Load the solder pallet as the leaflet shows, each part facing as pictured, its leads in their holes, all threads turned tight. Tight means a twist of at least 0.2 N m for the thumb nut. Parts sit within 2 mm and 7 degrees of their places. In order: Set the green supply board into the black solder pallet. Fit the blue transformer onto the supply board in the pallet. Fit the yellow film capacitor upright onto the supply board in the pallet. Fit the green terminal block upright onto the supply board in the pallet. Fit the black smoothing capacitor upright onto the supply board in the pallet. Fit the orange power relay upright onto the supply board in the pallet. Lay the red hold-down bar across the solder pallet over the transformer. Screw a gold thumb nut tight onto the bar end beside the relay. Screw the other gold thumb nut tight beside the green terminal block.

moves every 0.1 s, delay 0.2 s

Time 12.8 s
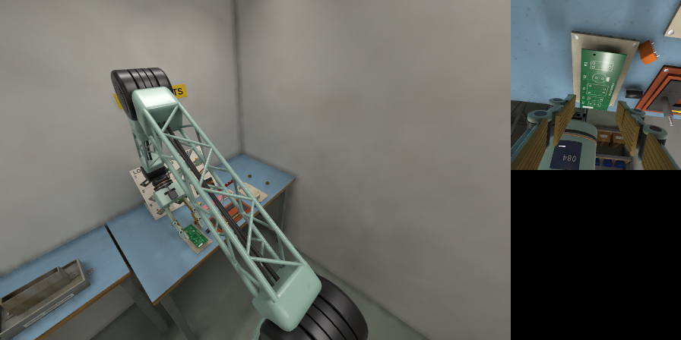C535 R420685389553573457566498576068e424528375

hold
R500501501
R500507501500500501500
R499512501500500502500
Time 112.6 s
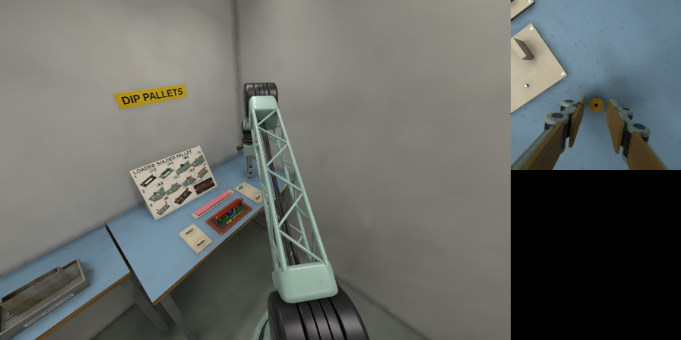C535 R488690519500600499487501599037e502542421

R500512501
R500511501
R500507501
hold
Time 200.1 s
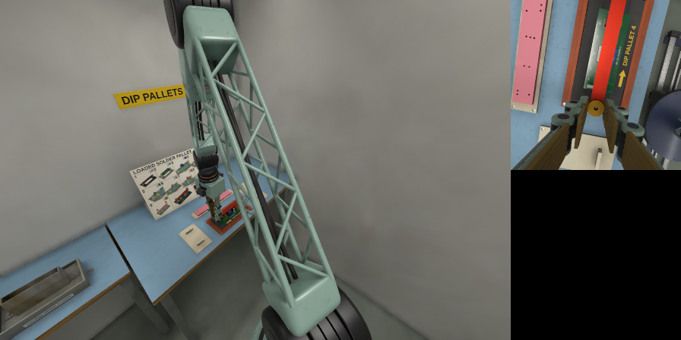C535 R446681409500600500576500435025e468487369

R500500500500500500504
hold
R500500500500500500510
R500500500500500500507
R500498500
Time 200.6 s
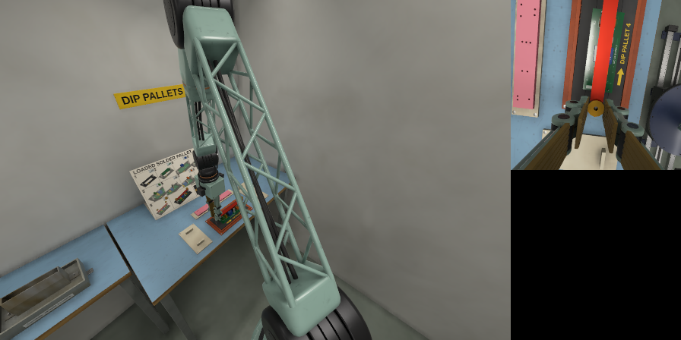C535 R446681409500600500575500433025e468487369

R500490500
R501480500
R501466500
R500456500
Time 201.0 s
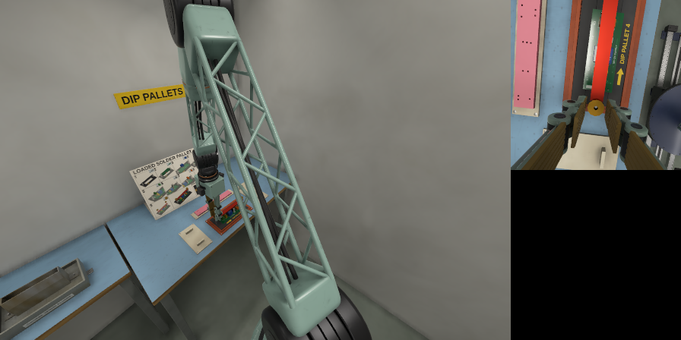C535 R446679409500600500575500433032e469486368

R500452499
R500454500
R500463500
R500474500
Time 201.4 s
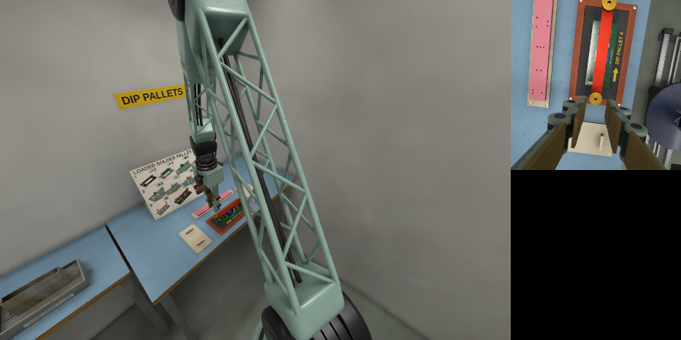C535 R446662409499600501575501433032e475475357

R499488501
hold
hold
hold
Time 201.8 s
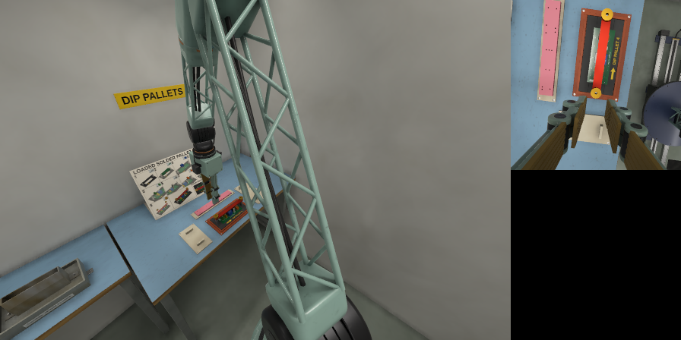C535 R446650409500600500575501433032e479469349

hold
hold
hold
hold
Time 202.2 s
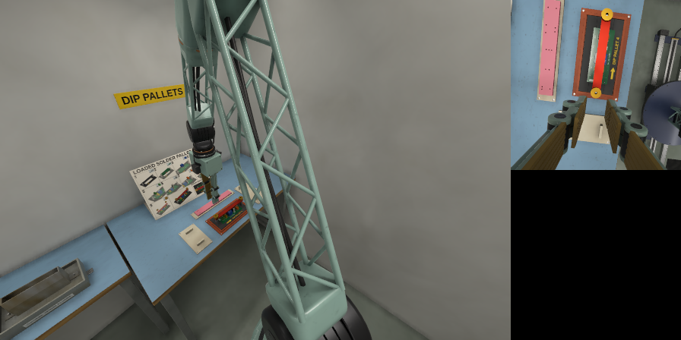C535 R446650409500600500575500433032e479469349

hold
hold
hold
hold
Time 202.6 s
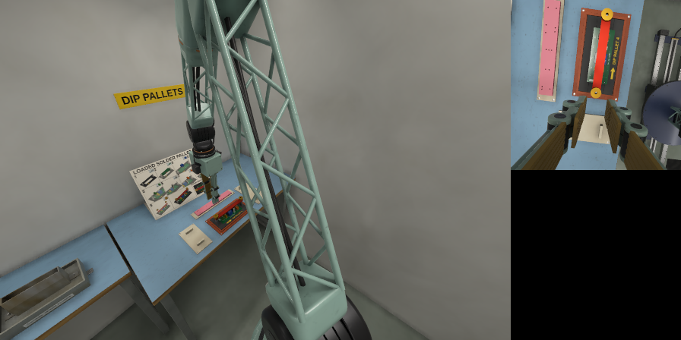C535 R446650409500600500575500433032e479469349

hold
hold
hold
hold
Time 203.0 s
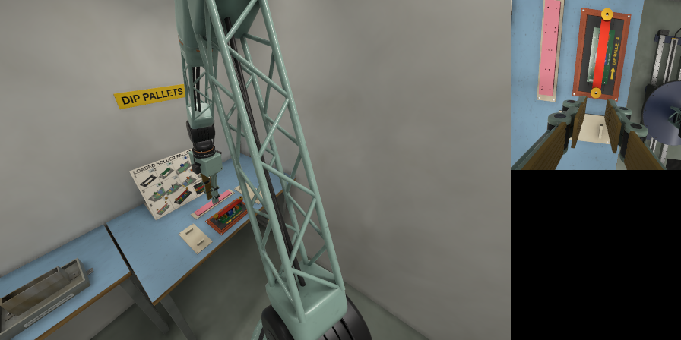C535 R446650409500600500575500433032e479469349

done
